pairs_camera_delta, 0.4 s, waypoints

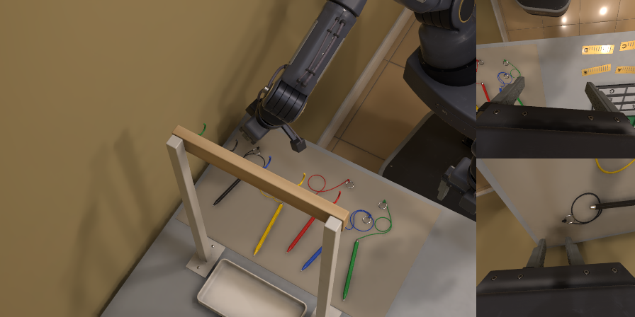R 36 -66 1639, -25 21 95, -68 65 -32, 34. L 436 100 1359, 7 49 87, 75 55 -37, 110. Camera 1422, -6 -50 -87

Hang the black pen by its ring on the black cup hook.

R: position x=+2 y=+1 z=-9 rotation rx=-1.1 ry=-8.9 rz=-15.6 | L: position x=+0 y=+0 z=+0 rotation rx=+0.0 ry=-0.1 rz=+0.0
